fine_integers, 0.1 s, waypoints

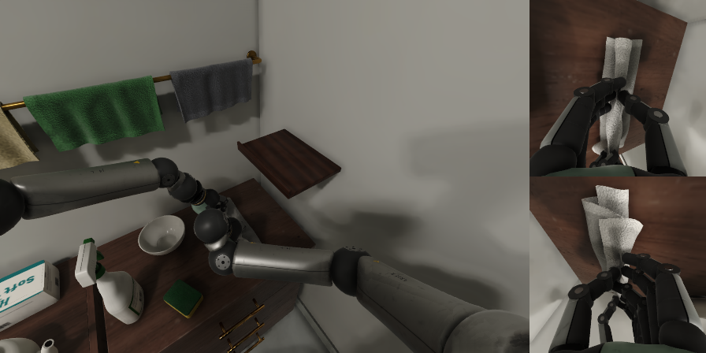R 546 32 85, 44 -16 -88, -41 84 -35, 0, tips 0 -6 145, 23 15 144, 0 12 149, -23 -6 143. L 663 80 78, 32 -32 -89, 40 -81 43, 1, tips 0 9 146, 23 2 145, 0 -10 149, -23 -16 145. Base. Head -8 42. Camera 139 -10 706, 73 -10 -67, -14 -99 0
54638,3164,8464,-6896,26287,-3838,12,0,-569,14451,2303,1497,14437,0,1213,14881,-2303,-617,14335,66319,8001,7793,26430,6569,3323,147,0,940,14573,2303,221,14501,0,-978,14855,-2303,-1599,14548,0,0,0,-1396,7319

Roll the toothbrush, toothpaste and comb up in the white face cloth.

55040,2287,9364,-6818,26559,-3699,0,0,753,13755,2303,1503,14464,0,-380,14328,-2303,-572,14322,66723,7210,8592,26587,6579,3259,0,0,-16,14151,2303,179,14532,0,83,14475,-2303,-1581,14547,1,-2,-4,-1392,7316
